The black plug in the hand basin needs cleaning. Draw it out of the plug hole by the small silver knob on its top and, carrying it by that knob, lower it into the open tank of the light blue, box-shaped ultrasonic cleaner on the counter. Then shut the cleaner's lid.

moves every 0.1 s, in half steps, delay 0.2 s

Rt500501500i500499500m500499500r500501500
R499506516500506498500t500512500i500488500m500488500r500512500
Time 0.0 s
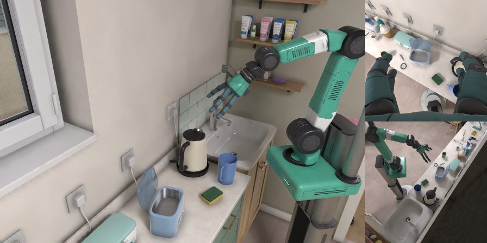C528 R533615505431573498503505600126t518426647i518574647m482574647r482426647e650554512

R497516542499514496500
R503526571499522494500t500510499i500490499m500490499r500510499
R511534595499528492500t500506499i500490499m500490499r500510499
R521538609500534490500t500505500i500489500m500489500r500511500
R526540614498536489500t500505500i500488500m500488500r500512500
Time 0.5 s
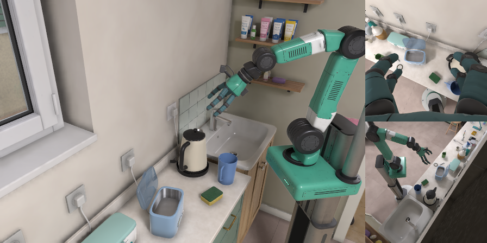C528 R533618514434575505513505599104t518440646i518560647m482560647r482440647e649554511

R532540613498536489500t500507500i500488500m500488500r500512500
R539540612498534489500t500508500i500488500m500488500r500512500
R545538611498534489500t500509500i500488500m500488500r500512500
R547538611498534489500t500509500i500488500m500488500r500512500
R551538610495534491500t500509500i500488500m500488500r500512500
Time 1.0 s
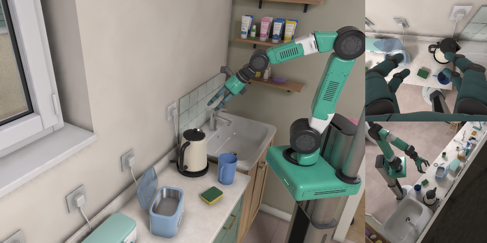C528 R541628542444581520541505591075t518450646i518542647m482542647r482458647e644553506

R556540606495534491500t500509500i500490500m500490500r500510500
R562538605495534491500t500512500i500495500m500495500r500505500
R566538602495534491500t500512500i500497500m500497500r500504500
R569538598495534493500t500501500i500497500m500497500
R572540595493534493500t500509498i500482495m500482495r500518495
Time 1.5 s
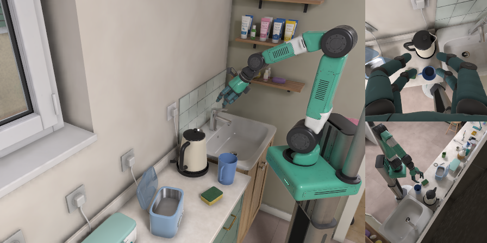C528 R555638568458585530565505576045t518467647i518528647m482528647r482472647e636552506

R576540593493532493500t500504500i500499500m500499500r500501500
R578538592493532493500t500514497i500486495m500486495r500514495
R581538586493532495500t500500501i500508502m500508502r500492502
R584538583493534495500
R588538581493534495500
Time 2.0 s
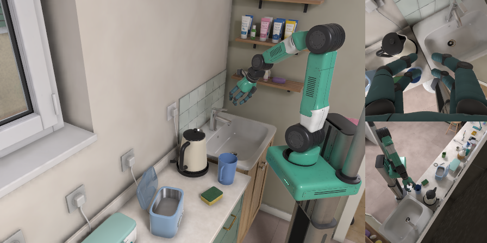C528 R573647591471589534583506555021t518479645i518516644m482516644r482484644e627552514

R589538577493534495500
R591540574492534497500
R590540567492534497500
R585536561492530497500
R575530549492526497500
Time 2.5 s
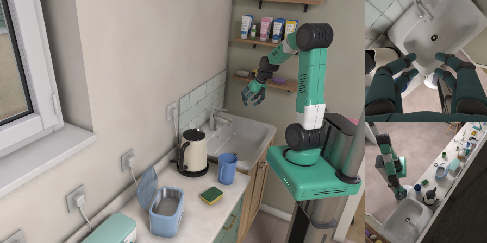C528 R595657609483593534595507529035t518474647i518525646m482525646r482475646e623554528

R561524536494522499500
R547518524496516499500
R528512515498510498500
R511506506500504498500
hold
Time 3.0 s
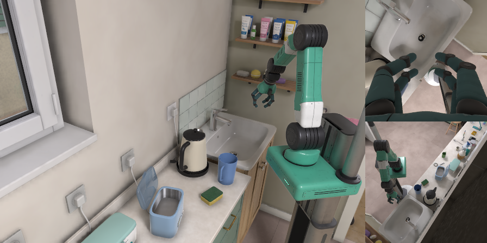C528 R611663619490595531599507510035t518474647i518526647m482525647r482475646e625557541

hold
hold
R500500500
R500504500
R500514500e500514500
R500526500e500528498
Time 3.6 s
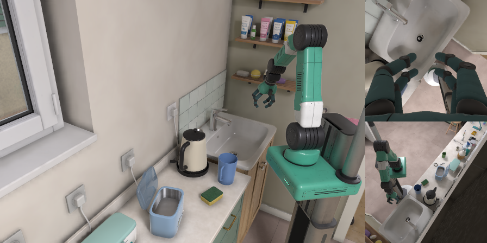C528 R612664620491595531599507510035t518474647i518525647m482525647r482475646e625557542

R500538500e500540498
R500544500e500544500
R500554500e499548504
R500560500e499550506
R500554500e499548504
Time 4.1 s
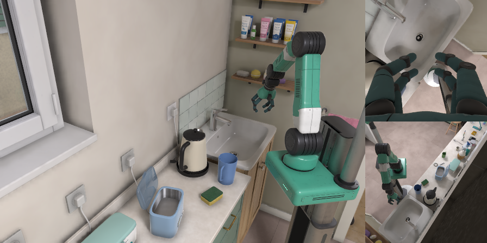C528 R612672620491595531599507510035t518474647i518525647m482525647r482475646e625564542

R500546500e500546500
R500542500e500546498
R500546500e500546498
R500548500e500546500
R500546500e500546500
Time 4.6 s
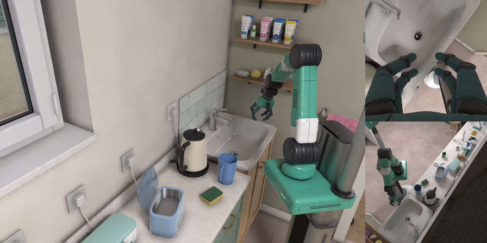C528 R612685620491595531599507510035t518474647i518525647m482525647r482475646e625576543

R500544500e500546500
R500542500e500544498
R500546500e500544500
R500544500e500544500
R500546500e500546500
